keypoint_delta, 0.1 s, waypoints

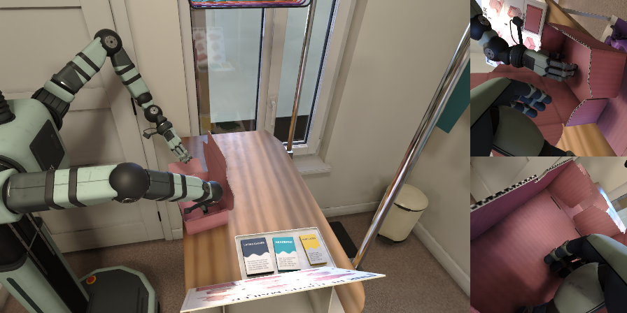R -107 784 690, 2 100 -4, -35 4 94, 57, tips 12 5 104, 17 75 106, 4 74 105, -10 75 102. L -201 669 886, 51 85 12, -36 8 93, 71, tips 13 2 105, 17 -81 105, 4 -81 105, -10 -82 102. Base. Camera 1661, 1 60 80, 100 -1 0

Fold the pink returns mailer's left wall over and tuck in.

R499510502501498489499503497t500500500i501499500m499507502r500500500 L517499477501499499503499509t500500500i500500501m500502500r500500500 B500500500
